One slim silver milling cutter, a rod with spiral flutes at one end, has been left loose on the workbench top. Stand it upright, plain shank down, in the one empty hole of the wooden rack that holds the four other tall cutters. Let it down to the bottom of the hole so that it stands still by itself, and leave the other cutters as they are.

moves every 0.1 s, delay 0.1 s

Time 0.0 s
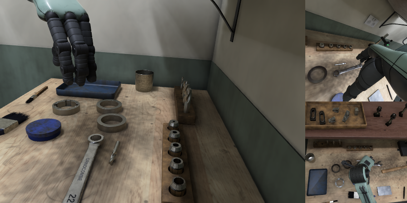C522 R461527361500600500567500425115t519487648i527625649m505626650r484626645e374519351

hold
Rm500498500
Ri497500500m500477498r500488501
Ri495500500m501448482r500451492
Ri493500499m502436455r502430465
Rm502453450r503440438
Rm502480464r504472445
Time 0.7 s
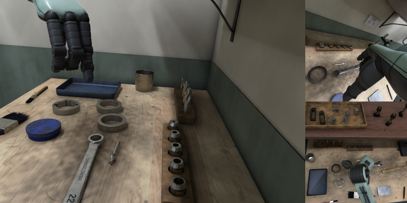C522 R461527361500600500567500425083t519487647i521622650m507558609r485554611e374519351

hold
R500500500m500498492r500500491
Ri500501500m500500494
R501500498501498500500t500503501i500497500m500500496
R504501496503496499500t500507501i500494500r500500499
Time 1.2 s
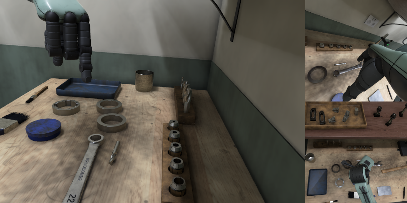C522 R461527361500600501567500426080t520487648i520620650m508553590r487548580e373519351

R507502493505493498500t500510501i500491500
R509503490507490498500t500511500i500490500
R510504489509488497500t500510500i500490500
R511504489509487497500t500510500i500489498
R511504488509487497500t500510500i500489492
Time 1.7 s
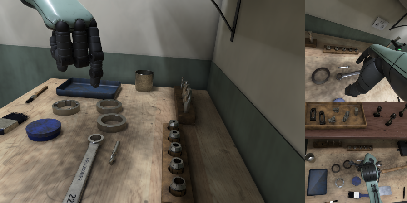C522 R466529357502599514581507441055t520503649i520604650m508553590r487548580e371521344

R512504488510487497500t500510496i501490487
R512505489510487496500t501511488i502491483
R511506489509487496500t501510484i502491488
R511506488509487497500t501508484i501491494
R511506488509487497500t501508491i501490499
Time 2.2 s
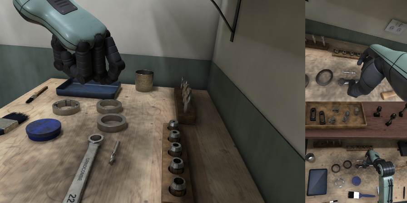C522 R473531352501595532593511465030t521520633i522587631m508553590r487548580e370522336

R512507489510488497500t501509496i501490500
R512508489510488497500t501510499i501495500
R511506489508488497500i500496500
R509505490507490497500t500505500i500498500
R507504493506493497500t500501500
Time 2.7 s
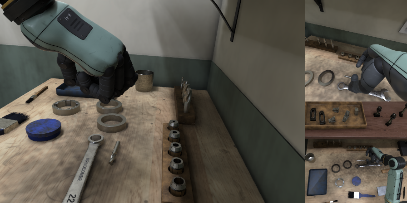C522 R479535347496588547599510489013t522533629i523577631m508553590r487548580e373521329

R505504495504495498500t500502500
R503502497502497499500t500503500
Rt500502499i500497499m500500499r500500499
R500500500i500499500m500499500r499500500
Rt500501499i500498499m500500499r499500500
Rt500501500i500501500m500500501r500500501
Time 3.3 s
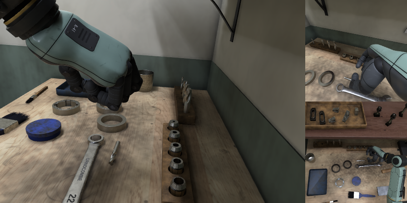C522 R480536345496586550599508494009t522536628i524575630m508552589r486548579e375520327

R500502500
R500508500e500508500
R500515500e501516500
R500522500e500521500
R500526500e498522500
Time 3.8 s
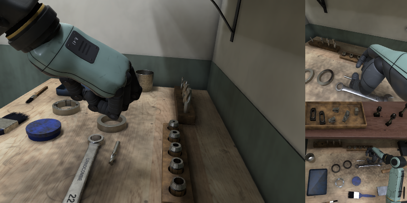C522 R480540345496586550599508494009t522536629i524576630m508552590r487548580e374524327

R499525500e498522500
R499521500e500521500
R500520500e500520500
R500519500e501520500
R500520500e500520500
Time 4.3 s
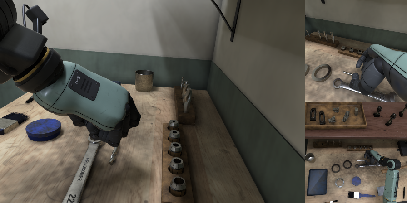C522 R480553345496586550599508494009t522536629i524576630m508552590r487548580e374535327

R500519500e501520500
R500519500e501520500
R500515500e502520499
R500509500e502514499
hold
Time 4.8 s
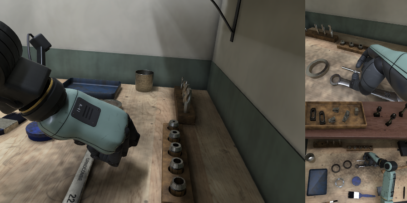C522 R480563345496586550599508494009t522536629i524576630m508552590r487548580e374546327

hold
hold
hold
hold
R500502500
R501505500
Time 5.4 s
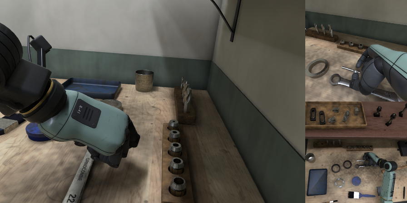C522 R480563345496586550599508494009t522536629i524576630m508552590r487548580e374548327

R502506501
R502505501
R502505500501500501500
R502506500
R502505500500500500500
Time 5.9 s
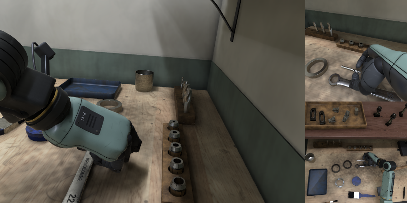C522 R481567346495586551599509494009t522536629i524576630m508552590r487548580e375548327

R502505500
R502505501
R502505501
R502505500
R503505500
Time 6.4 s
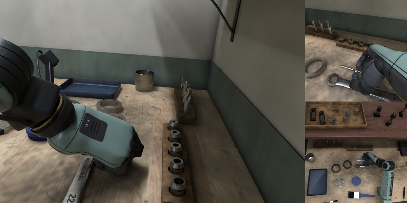C522 R482569346495586551599509495009t522536629i524576630m508552590r487548580e375548327

R503505500
R502505500
R502505500
R502505500
R502506500
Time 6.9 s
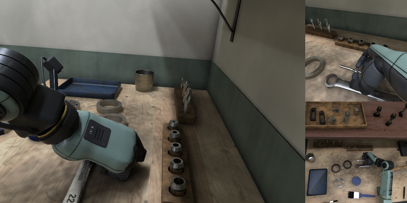C522 R484572346495586551599509495008t523536629i524575630m508552590r487548580e375547327

R500500500
Ri499502501
hold
R499500500
hold
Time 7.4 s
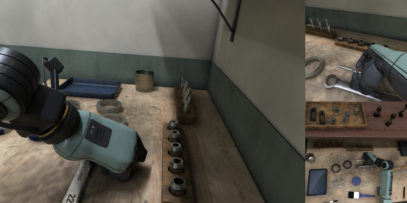C522 R484571346495586551599509494009t522537629i523576630m508552590r487548580e375547327

hold
Rt500502500i500498500
Rt500505500i501495500
Rt500504500
Ri501495500
Ri500495500
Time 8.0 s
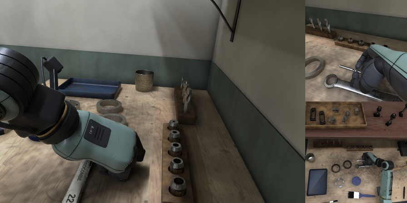C522 R484571346495586551599509494003t523540629i524572631m508552590r487548580e375547327

Rt499502500i500495500
Rt499503500i500495500
Rt500504500i501495500
Rt500504500i501495500
Rt500500499i500499500
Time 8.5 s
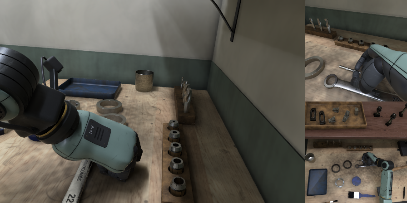C522 R484571346495586551599509494000t522543629i525566631m508552590r487548580e375547327

R500501501t500502498i500498498m500500499r500500499
Rt500504497i500496496m500499496r500500496
Ri501497497
R500501500i501496498m500500496r500500496
Rt501502499i501497499m500500496r500500497
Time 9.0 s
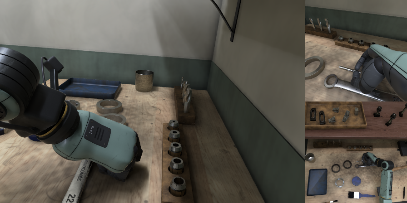C522 R484571346495586551599509494000t522543628i525566631m508551586r487548576e375547327

Rm500500496r500500497
Rt500503499i500496498m500500496r500500497
Rt500504499m500500496r500501497
Ri501496497m500500496r500501497
Rt501505498i501495497r500501497
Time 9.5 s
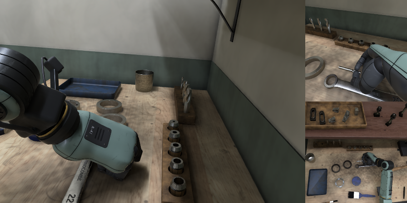C522 R484571346495586551599509494000t522543629i525565631m508552579r487549571e375547327

Rt501506498m500501498r500501497
R500499500m500501498r500501498
R500493502499499499500m500501498r500502498
R501488503498498498500t501504498i501496497m500501498
R501486505496495496500t500502499i500497498m500501500r500501500
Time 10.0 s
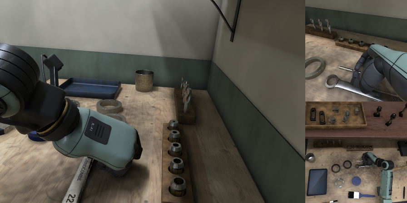C522 R484569347495587549600508496000t522543629i525566631m508553576r487552567e376547328

R502487507494493495500m500500502r500499502
R503486511493491494500m500500503r500499503
R504484515491490492500m500500503r500499503
R505483519490489491500
R506483523490488491500
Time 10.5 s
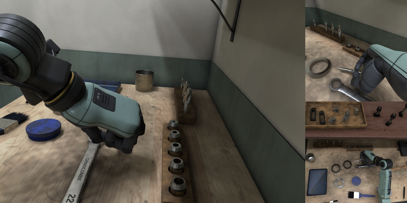C522 R486561353500594535599495513000t522543629i525566631m508553579r487550571e378546330

R508484526490488492500
R509485529490488492500
R510485532490489491500m500499501r500500501
R510486534490489491500
R510487536490488491500
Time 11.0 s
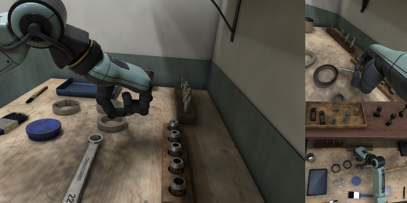C522 R491553369510598517592484536000t522543629i525566631m508553580r487550572e384543337

R511488537490488491500
R513489538490488491500
R514490539490488491500t501503498i501497498r500500499
R514490539490488491500t501504498i501496498m500501499
R514491539490489491500m500501498r500501497
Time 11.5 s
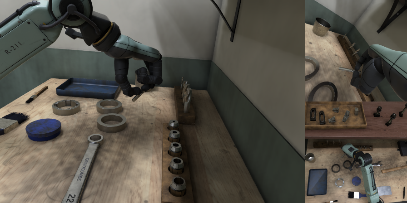C522 R498548387523597503579480558000t522543629i525566631m508552580r487550571e389540345

R515492539491489491500t501505498i501495497m500501497
R515493539491488491500m500501497r500501497
R516494538490488491500
R517495537490488491500t501506498i501494497
R517496535490488491500m500500499
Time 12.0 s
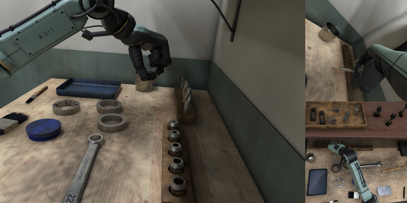C522 R508544410541591491558482579000t523543629i525566631m508554576r487552568e398531359

R517497533490488491500
R518499531490488491500
R519500528491489491500
R519501525491488491500
R520501522490488490500
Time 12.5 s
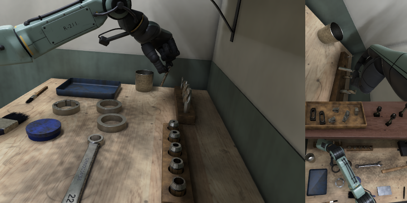C522 R518543426557581485539489591000t523543629i525566631m508554576r487552568e403523367

R520502519490488490500
R519504515491489491500
R518505510492490493500
R516505506494492494500
R515505502496495496500
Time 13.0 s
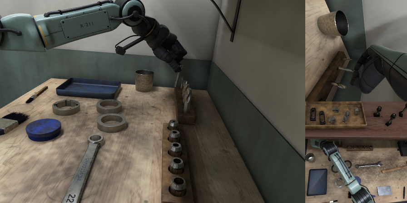C522 R529544435572568485519502598000t523543629i525566631m508554576r487552568e409513373

R513505500
R507502499500499500500
hold
Rt500505498i501495497
Rt500503499i500497498m500500501
